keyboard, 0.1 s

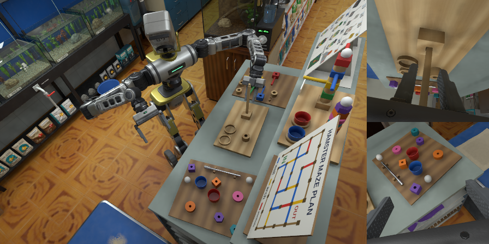R -240 764 607, 43 64 -63, -83 0 -56, 110. L 228 890 884, -29 78 -55, 86 -4 -50, 31. Base. Camera 1010, -12 75 65, 99 16 0

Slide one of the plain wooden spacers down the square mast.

L> d1 r2 w6 k2 e3 l2 z2
